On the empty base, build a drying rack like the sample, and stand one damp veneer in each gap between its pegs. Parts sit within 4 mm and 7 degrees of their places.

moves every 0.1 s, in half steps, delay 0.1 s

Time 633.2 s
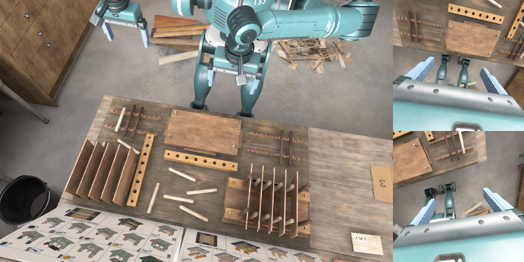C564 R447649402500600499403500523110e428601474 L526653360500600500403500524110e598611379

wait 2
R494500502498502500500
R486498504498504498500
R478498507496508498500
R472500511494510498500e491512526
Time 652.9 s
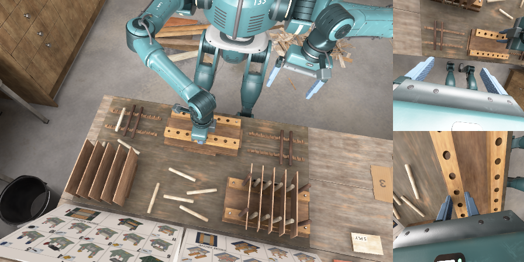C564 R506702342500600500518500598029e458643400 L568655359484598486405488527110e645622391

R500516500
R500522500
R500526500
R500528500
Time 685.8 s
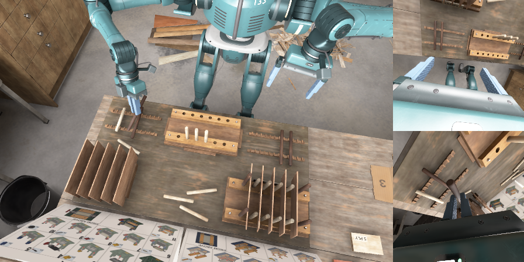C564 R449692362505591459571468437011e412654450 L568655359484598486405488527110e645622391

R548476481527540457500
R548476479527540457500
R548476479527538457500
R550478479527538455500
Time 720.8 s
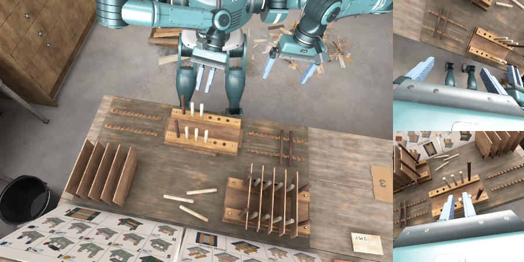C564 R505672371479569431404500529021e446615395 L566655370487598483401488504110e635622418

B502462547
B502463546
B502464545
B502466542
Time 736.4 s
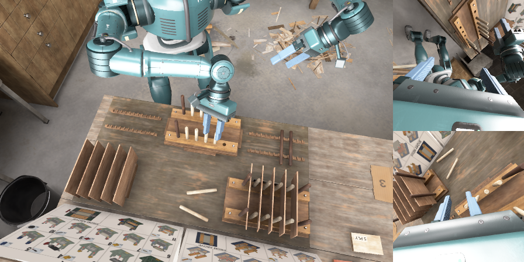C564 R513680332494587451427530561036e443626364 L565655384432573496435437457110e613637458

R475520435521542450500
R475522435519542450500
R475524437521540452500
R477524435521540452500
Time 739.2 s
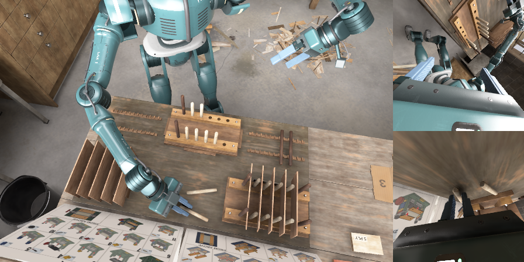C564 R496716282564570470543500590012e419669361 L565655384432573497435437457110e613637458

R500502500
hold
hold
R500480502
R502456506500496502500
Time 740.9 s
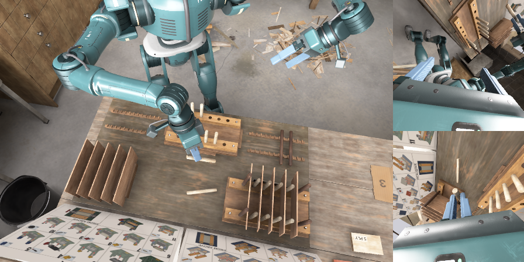C564 R503675317524591466460541582011e418636361 L566655384432573497435437457110e613636458

R518458578477458543500
R520462578477458543500
R520466580477458543500
R520470584475460543500
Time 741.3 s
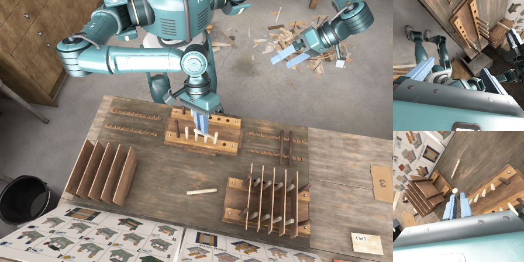C564 R506666334507588454425536556011e426625363 L565655384432573497435437457110e613636458

R522480587475460541500
R524490587477458541500
R524508585479460542500
R522526583479466538500
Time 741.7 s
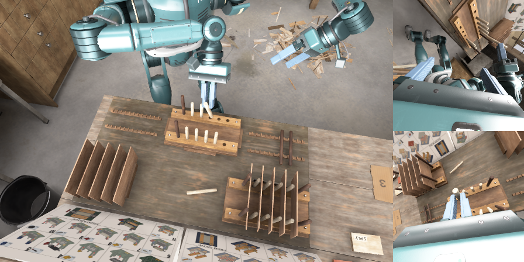C564 R511663353497578438405516525011e437616368 L565655384432573497435437457110e613636458

R518554570485474528500
R515576554492484516500e560512509
R509588532496492508500
R504584514
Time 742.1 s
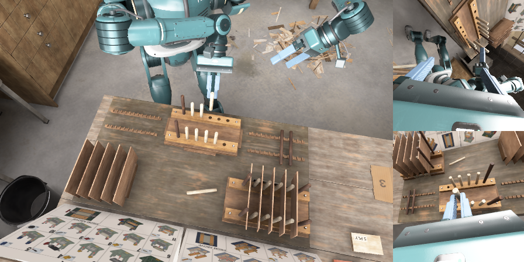C564 R514675366495571429400500508011e451615372 L565655384432573497435437457110e613636458

R500568506
R500548502
R500524500
R500510500
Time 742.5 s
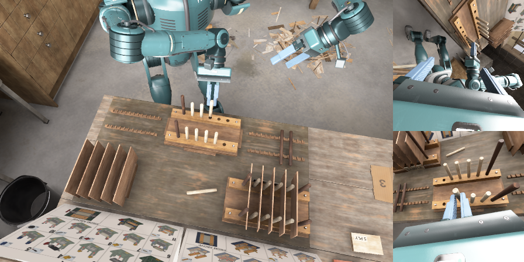C564 R514688367495570429400500507011e457621370 L565655384432573497435437457110e613636458

hold
hold
hold
R500506502498500498500
R500512502
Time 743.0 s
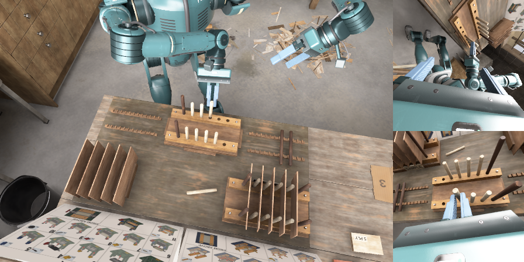C564 R514689367495570429400500507011e457622370 L565655384432573497435437457110e613636458

R500516502
R500516502498500500500
R500518502
R498522500500500500500
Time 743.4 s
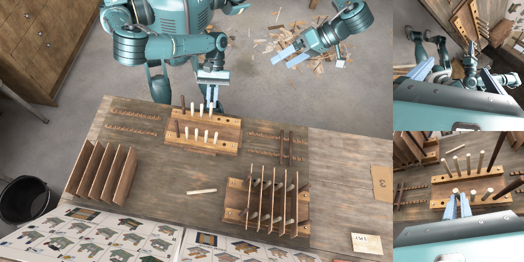C564 R514692368496569428400501507011e459623370 L565655384432573497435437457110e613636458

R498522500
R500520500
hold
hold
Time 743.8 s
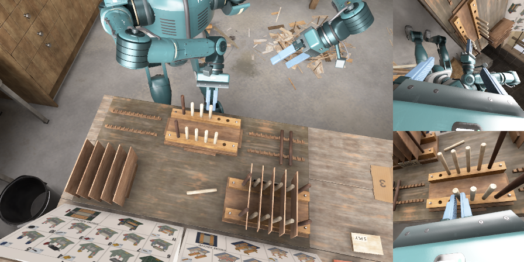C564 R514697368496570428400501507011e460625370 L565655384432573497435437457110e613636458

hold
R500500500500500500510
hold
hold
hold
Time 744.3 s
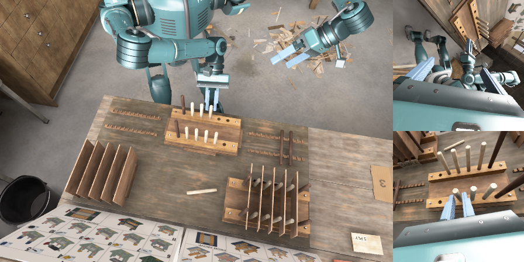C564 R514697368496570428400501507021e460626370 L565655384432573497435437457110e613636458

R500496502
R500480508
R502458516
R502442518
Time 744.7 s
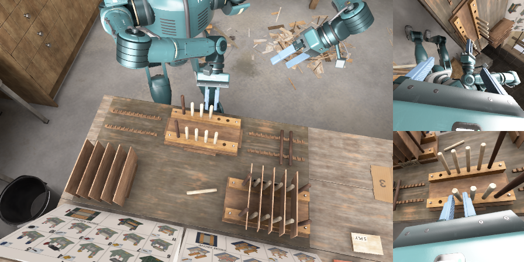C564 R514695368496570428400501507021e460625370 L565655384432573497435437457110e613636458

R500434512
R491442478
R479454438500500500515
R474472407
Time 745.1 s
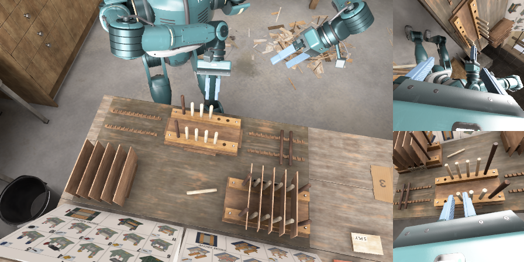C564 R514682369496569428400501507021e456618371 L566655385432573496435437457110e613636458

R472490397502502498500
R472504399512510488500
R474510407521520478500
R480514424529528471500
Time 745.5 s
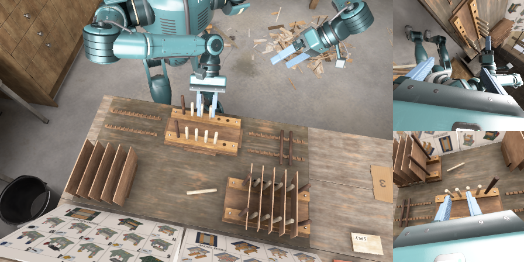C564 R508679349496573431401504510036e441619367 L566655384432573496435437457110e613636458

R485516440537532465500
R489516448539534461500
R489516450539536461500
R489516450539536461500
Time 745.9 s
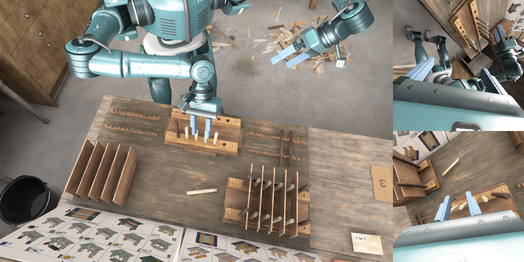C564 R505682334502588453409522536036e428628362 L565655384432573496435437457110e613636458

R491516450539536461500
R493518452539536461500
R493518452539534461500
R493520450539534461500
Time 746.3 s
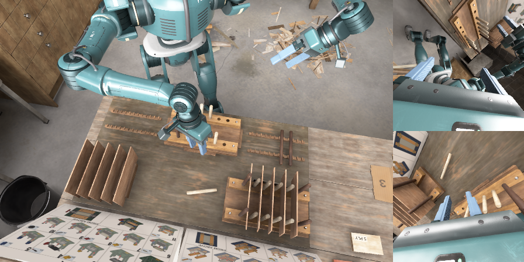C564 R503686324520595478430530565036e421637360 L565655384432573496435437457110e613636458

R493520450539536461500
R495522452539536461500
R495524452539536461500
R493530450537536461500
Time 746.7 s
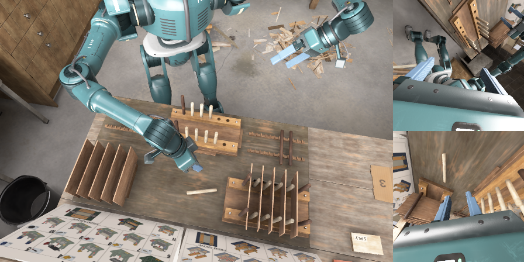C564 R502690313544590498458522588036e418648360 L565655384432573496435437457110e613636458

R493538448537534463500
R493552448529526471500
R493564452520518480500
R495560468510512490500
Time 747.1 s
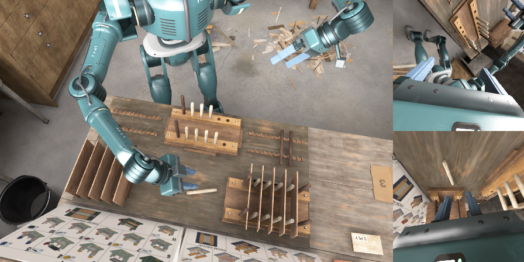C564 R501698302567574507484504599036e420659359 L565655384432573496435437457110e613636458

R496548484
R496526494
R498510498
hold
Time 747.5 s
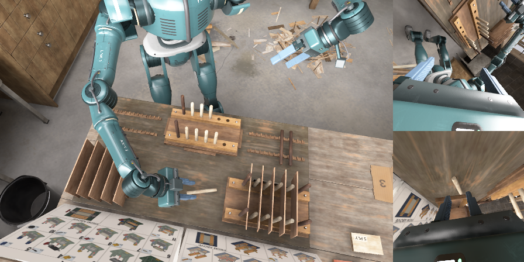C564 R500708297570571508489500599036e426665360 L565655384432573496435437457110e613636458

hold
hold
R504512502500498500490
R506526502500496500500
R504532502500496500500
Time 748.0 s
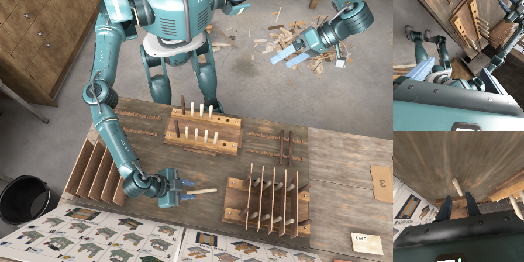C564 R501710298570571508488500599028e426665360 L565655384432573497435437457110e613636458

R500528502
R500522502
R500514500500500500474
R500508498
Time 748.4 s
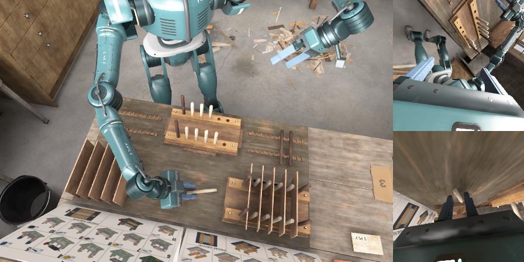C564 R501715298570571509487500599021e429668360 L565655384432573497435437457110e613636458

R500504500
hold
hold
R502480502
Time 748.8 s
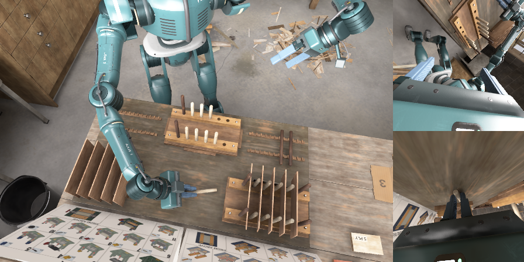C564 R501716298570571509487500599011e430668360 L565655384432573497435437457110e613636458

R504454508
R509428524
R517420544e440464501
R525416559e442460503
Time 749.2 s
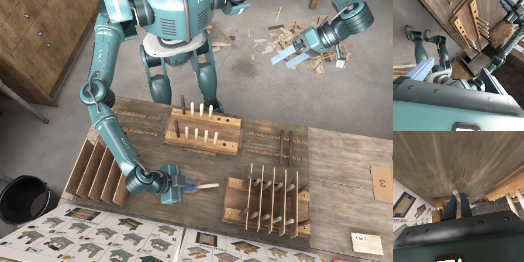C564 R502705302570571509487500599011e424665360 L565655384432573497435437457110e613636458

R526418567e452458503
R528424571496494504500
R526430573488486512500
R522440567475478523500
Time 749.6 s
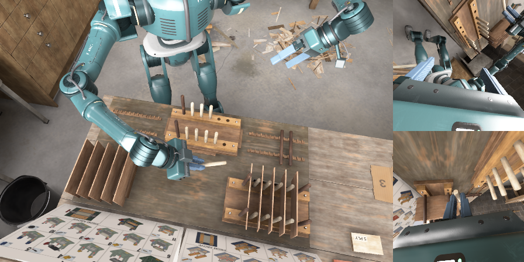C564 R508689316568573508485503599011e413656360 L565655384432573497435437457110e613636458

R517452558467470533500
R517460554463464537500
R515464550461464537500
R513466548461464539500
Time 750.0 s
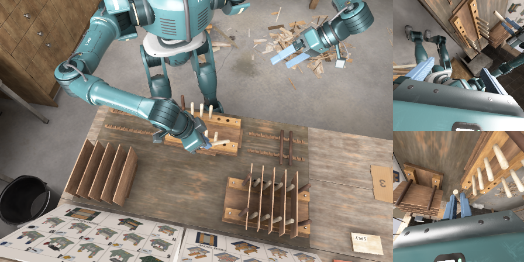C564 R511679329547588500461521590011e416643360 L565655384432573497435437457110e613636458

R513466548461464539500
R515466548461464539500
R513468548461464539500
R515470550461464537500e554438519
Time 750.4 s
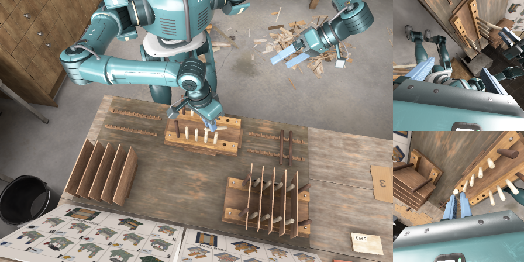C564 R513671339523596481432529568011e426631362 L565655384432573497435437457110e613636458

R517472550461464537500
R519476552461466539500
R519482552461466539500
R521490554461464539500
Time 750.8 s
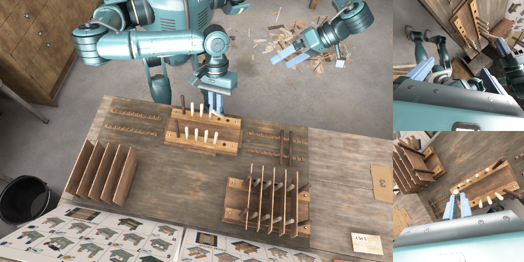C564 R517666350504590457411523539011e438618366 L565655384432573497435437457110e613636458

R521502556461464537500
R523530555467470533500
R521558550473476527500
R515578536484486516500
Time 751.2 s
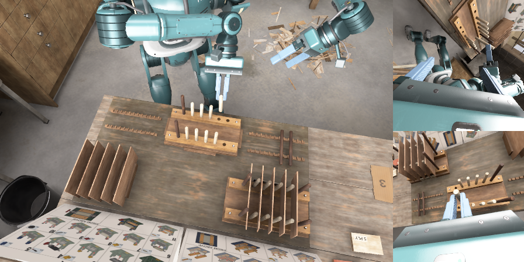C564 R521669362495575434401505512011e452612373 L565655384432573497435437457110e613636458

R506586520492494506500
R502572508
R500550502
R500526500
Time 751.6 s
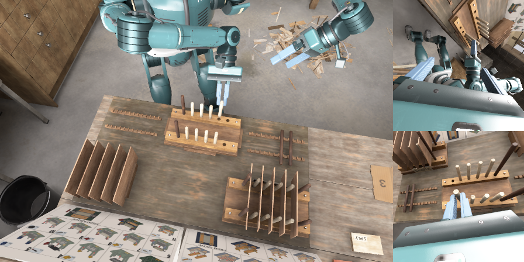C564 R523685365495570429400500508011e462617374 L565655384432573497435437457110e613636458

hold
R500502500
hold
hold
R500504502498500500500
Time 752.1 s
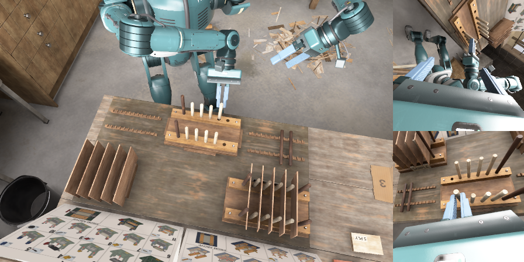C564 R523688365495571429400501508011e463619374 L565655384432573497435437457110e613636458

R500510504496500502500
R500514504
R500514502
R500518500
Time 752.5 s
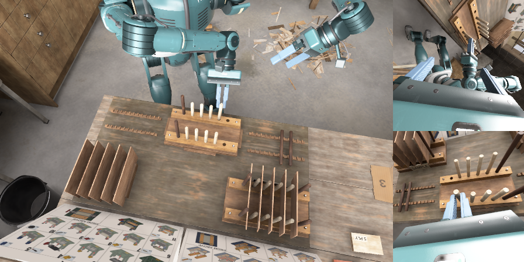C564 R523690366494569428400500508011e465620374 L566655384432573497435437457110e613636458

R500524500
R500524500
R500518500
R500510500
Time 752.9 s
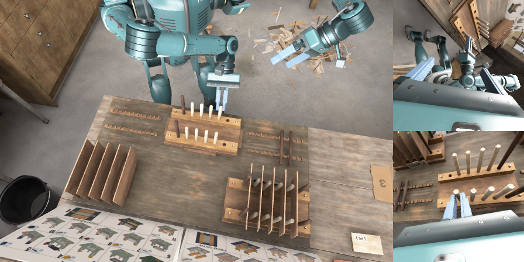C564 R523694366494569428400500508011e466622374 L565655384432573497435437457110e613636458

hold
hold
hold
R500500500500500500510 L502516490502494502460
R500498500 L507532478506486504460
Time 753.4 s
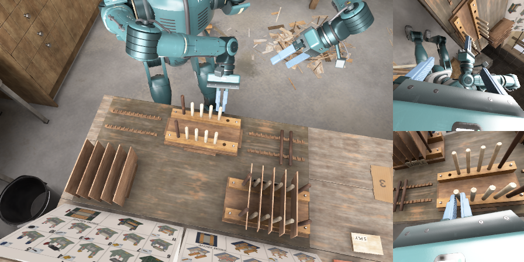C564 R523695366495569428400500508011e466623374 L565655384432573497435437457110e613636458

R500482506 L511540468510470510460
R502462514 L511540464514454514460
R501446522 L511540464518446516460
R499438526 L511538464520444518460
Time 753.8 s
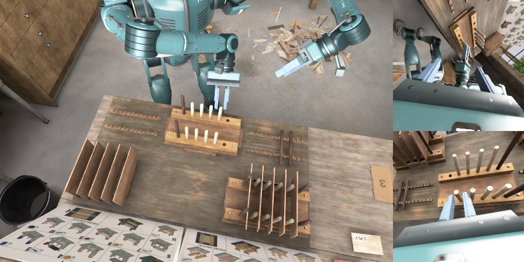C564 R523691367495569428400500508021e466621375 L567663378429569487450437441078e614640460

R489432528504494500500 L511536464520442518467
R475428529510484502540 L513536466518442516500
R457428529516476504540 L513536466518444516500
R443432527520468506540 L513536466518444518500e502502518
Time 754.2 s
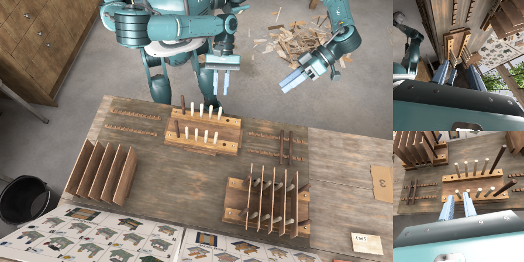C564 R520677374498572430400499502027e460613376 L570671371430563466488443419042e615643464

R435436527524464507540 L515538466520444518500
R427440526524464509540 L515536468520442518500
R423444524524464509540e382496491 L515538468518442518500
R421446526524462509540 L517540468518442518500
